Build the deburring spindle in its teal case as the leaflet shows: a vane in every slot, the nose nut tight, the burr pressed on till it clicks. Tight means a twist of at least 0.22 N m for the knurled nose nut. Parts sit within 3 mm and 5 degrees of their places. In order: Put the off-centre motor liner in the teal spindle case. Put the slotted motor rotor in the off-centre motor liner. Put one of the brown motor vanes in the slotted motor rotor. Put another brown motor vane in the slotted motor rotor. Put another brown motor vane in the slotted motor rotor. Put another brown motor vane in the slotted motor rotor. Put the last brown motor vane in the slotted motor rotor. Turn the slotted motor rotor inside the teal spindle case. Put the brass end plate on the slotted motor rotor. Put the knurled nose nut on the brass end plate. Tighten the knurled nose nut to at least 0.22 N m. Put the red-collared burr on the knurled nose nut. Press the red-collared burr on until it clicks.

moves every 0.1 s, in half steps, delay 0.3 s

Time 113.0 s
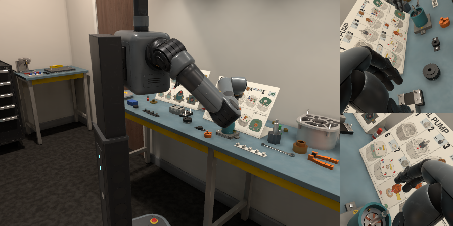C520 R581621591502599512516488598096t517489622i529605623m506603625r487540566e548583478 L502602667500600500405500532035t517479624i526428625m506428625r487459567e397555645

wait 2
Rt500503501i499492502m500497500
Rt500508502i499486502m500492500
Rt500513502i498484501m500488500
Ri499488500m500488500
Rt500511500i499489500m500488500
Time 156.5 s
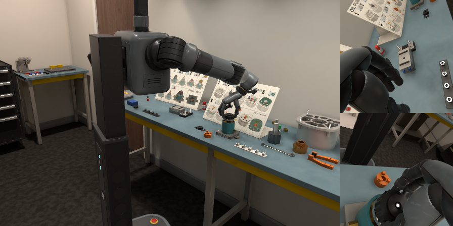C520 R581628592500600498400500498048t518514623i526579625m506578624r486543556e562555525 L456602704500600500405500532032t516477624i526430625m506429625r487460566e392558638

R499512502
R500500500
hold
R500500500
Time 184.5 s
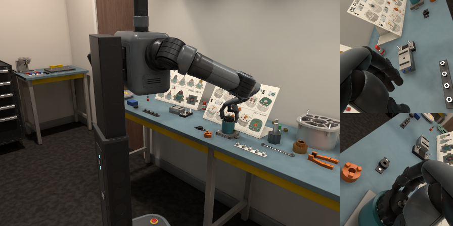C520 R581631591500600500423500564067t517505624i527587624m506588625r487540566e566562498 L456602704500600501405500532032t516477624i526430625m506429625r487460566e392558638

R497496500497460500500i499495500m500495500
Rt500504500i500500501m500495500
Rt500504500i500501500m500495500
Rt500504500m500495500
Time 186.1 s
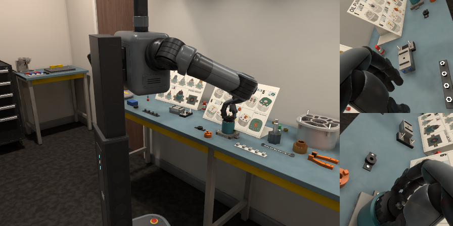C520 R581631591500600499458501591048t517515623i527580625m506579625r487540561e565562492 L456602704500600500405500532032t516477624i526430625m506429625r487460566e392559638

R498502499501592498500
R500500500500596500500
R500500500500602500500r500501499
R501500498500604500500
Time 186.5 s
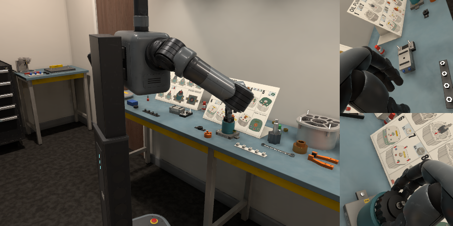C520 R581631591500600500523500597048t517516623i527581625m506580625r487541558e559570481 L456602704500600500405500532032t516477624i526430625m506429625r487460566e392558638

R503500500498604499500
R503500500498604499500
R503500500498604499500e462534590
R503500500498602499500
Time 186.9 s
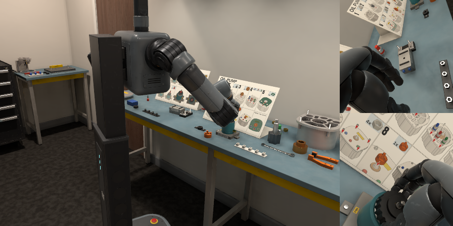C520 R581632591499600501582500557048t517515623i527580625m506579625r487542557e548586485 L456602704500600500405500532032t516477624i526430625m506429625r487460566e392558638

R501500498498580499500t501511499i500495500m500494499
R501500498498542499500t500501500i500501500m500501500
Rt500499500i500502500
Ri500502500m500502500
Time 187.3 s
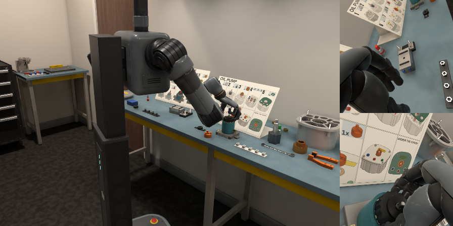C520 R581632591500600501599500486048t517514623i526579625m506578625r487542557e539594504 L456602704500600500405500532032t516477624i526430625m506429625r487460566e392558638

Rt501499500i500503500m500502500
Rt500499500i500503500m500503500
Rt500492500i501508500m500508500r500499504
Rt500491500i501506500m500508500r500498506
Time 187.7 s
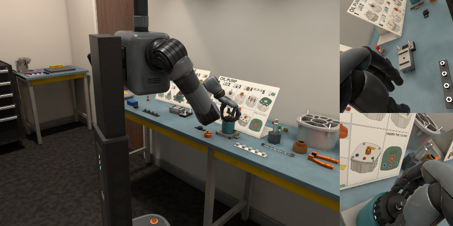C520 R581632591501600500597499476053t517511623i527581625m506580625r487542557e536594509 L456602704500600500405500532032t516477624i526430625m506429625r487460566e392558638

Rt500494500r500498506
Rt500499500r500499505
R500500500500476500500r500500504
R500500500500430500500e530488428
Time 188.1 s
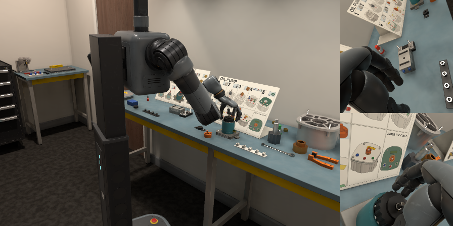C520 R581632591501600500597499476068t517504624i527589625m506588625r487540561e536594509 L456602704500600500405500532032t516477624i526430625m506429625r487460566e392558638

R500500497500396500500
R499500494500386500500
R498500496502384501500e548450407
R497498500502384501500
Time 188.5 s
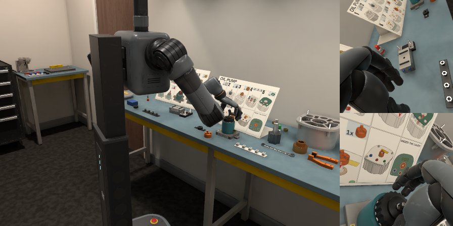C520 R581632592501600500600499509068t517504624i527589625m506589625r487540566e539593503 L456602705500600500405500532032t516477624i526430625m506429625r487460566e392558638

R499496502502388501500
R500498500502394501500
R501498498502400501500
R502498497502406501500
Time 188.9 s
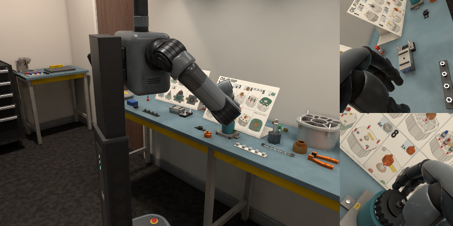C520 R581632591501600499559500581068t517504624i527589625m506589625r487540566e550583484 L456602704500600500405500532032t516477624i526430625m506429625r487460566e392558638

R504496498502410501500
R504496501500408503500
R499496504500404503500
R499496504500398503500t500504500i500498500m500496500
